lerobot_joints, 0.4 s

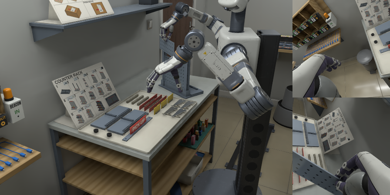R joints 126 81 -96 121 100 -74 16, 449 -307 395, 3 1 -100, 89 46 3, 0, tips 14 41 124, 23 52 125, 6 53 124, -10 43 56, -21 39 53. L joints -35 74 79 111 88 -97 5, 363 532 383, 0 0 -100, -100 0 0, 96, tips 15 12 123, 21 -106 124, 4 -106 125, -13 -107 122, -28 -104 102. Torso joints 720. Base. Camera 252 1544 791, 17 -90 -40, -98 -17 -2
{"right_j1.pos": 125.9, "right_j2.pos": 81.2, "right_j3.pos": -96.1, "right_j4.pos": 120.8, "right_j5.pos": 99.9, "right_j6.pos": -74.5, "right_j7.pos": 15.5, "right_grip.pos": 0, "right_thumb_x.pos": 14.4, "right_thumb_y.pos": 40.6, "right_thumb_z.pos": 123.7, "right_index_x.pos": 23.2, "right_index_y.pos": 52.4, "right_index_z.pos": 125.5, "right_middle_x.pos": 5.9, "right_middle_y.pos": 53.1, "right_middle_z.pos": 124.4, "right_ring_x.pos": -10.4, "right_ring_y.pos": 42.6, "right_ring_z.pos": 56.1, "right_little_x.pos": -20.7, "right_little_y.pos": 38.5, "right_little_z.pos": 53.4, "left_j1.pos": -34.9, "left_j2.pos": 73.5, "left_j3.pos": 78.6, "left_j4.pos": 111.3, "left_j5.pos": 87.5, "left_j6.pos": -97.4, "left_j7.pos": 5.2, "left_grip.pos": 100, "left_thumb_x.pos": 15.1, "left_thumb_y.pos": 12.0, "left_thumb_z.pos": 123.1, "left_index_x.pos": 21.1, "left_index_y.pos": -105.7, "left_index_z.pos": 124.2, "left_middle_x.pos": 4.0, "left_middle_y.pos": -106.2, "left_middle_z.pos": 125.3, "left_ring_x.pos": -12.5, "left_ring_y.pos": -106.9, "left_ring_z.pos": 121.5, "left_little_x.pos": -28.1, "left_little_y.pos": -104.4, "left_little_z.pos": 102.2, "t1.pos": 719.6, "forward.pos": 0.0, "left.pos": 0.0, "turn_left.pos": 0.0}

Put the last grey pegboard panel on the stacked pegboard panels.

{"right_j1.pos": 130.0, "right_j2.pos": 85.5, "right_j3.pos": -89.2, "right_j4.pos": 111.8, "right_j5.pos": 114.3, "right_j6.pos": -87.4, "right_j7.pos": -5.6, "right_grip.pos": 0, "right_thumb_x.pos": 18.5, "right_thumb_y.pos": 66.1, "right_thumb_z.pos": 111.5, "right_index_x.pos": 19.9, "right_index_y.pos": 37.9, "right_index_z.pos": 118.9, "right_middle_x.pos": 5.2, "right_middle_y.pos": 42.2, "right_middle_z.pos": 118.1, "right_ring_x.pos": -10.7, "right_ring_y.pos": 42.8, "right_ring_z.pos": 55.5, "right_little_x.pos": -19.8, "right_little_y.pos": 38.5, "right_little_z.pos": 53.8, "left_j1.pos": -35.0, "left_j2.pos": 73.5, "left_j3.pos": 78.6, "left_j4.pos": 111.3, "left_j5.pos": 87.5, "left_j6.pos": -97.4, "left_j7.pos": 5.2, "left_grip.pos": 100, "left_thumb_x.pos": 15.1, "left_thumb_y.pos": 12.0, "left_thumb_z.pos": 123.1, "left_index_x.pos": 21.1, "left_index_y.pos": -105.7, "left_index_z.pos": 124.2, "left_middle_x.pos": 4.0, "left_middle_y.pos": -106.2, "left_middle_z.pos": 125.3, "left_ring_x.pos": -12.5, "left_ring_y.pos": -106.9, "left_ring_z.pos": 121.5, "left_little_x.pos": -28.1, "left_little_y.pos": -104.4, "left_little_z.pos": 102.2, "t1.pos": 719.6, "forward.pos": 0.1, "left.pos": 0.2, "turn_left.pos": 0.0}
